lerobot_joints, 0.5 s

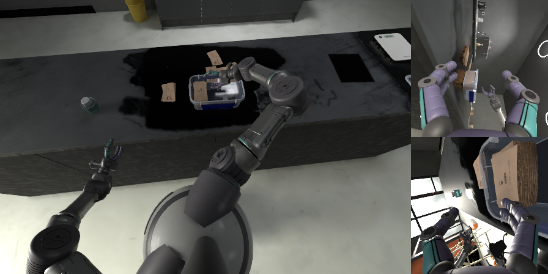R joints 37 116 110 86 4 -44 82, 273 -494 154, 79 26 -55, -50 -23 -83, 51, tips 0 -32 96, 8 31 97, -8 31 97. L joints 91 5 37 70 97 -48 12, 443 -79 85, 40 -92 -3, 1 -3 100, 55, tips 0 34 96, 8 -33 97, -8 -32 97. Torso joints 483. Camera 13 -52 699, 23 -36 -91, -85 -53 0
{"right_j1.pos": 37.0, "right_j2.pos": 116.0, "right_j3.pos": 109.9, "right_j4.pos": 85.6, "right_j5.pos": 3.7, "right_j6.pos": -44.1, "right_j7.pos": 81.9, "right_grip.pos": 62, "right_thumb_x.pos": 0.0, "right_thumb_y.pos": -31.6, "right_thumb_z.pos": 95.9, "right_index_x.pos": 7.6, "right_index_y.pos": 31.1, "right_index_z.pos": 96.9, "right_middle_x.pos": -7.6, "right_middle_y.pos": 30.8, "right_middle_z.pos": 96.9, "left_j1.pos": 90.9, "left_j2.pos": 4.8, "left_j3.pos": 37.1, "left_j4.pos": 69.7, "left_j5.pos": 97.4, "left_j6.pos": -47.5, "left_j7.pos": 12.4, "left_grip.pos": 66, "left_thumb_x.pos": 0.0, "left_thumb_y.pos": 33.5, "left_thumb_z.pos": 95.8, "left_index_x.pos": 7.6, "left_index_y.pos": -32.7, "left_index_z.pos": 96.9, "left_middle_x.pos": -7.6, "left_middle_y.pos": -32.5, "left_middle_z.pos": 96.9, "t1.pos": 482.7}

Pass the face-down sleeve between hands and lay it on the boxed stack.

{"done": true}
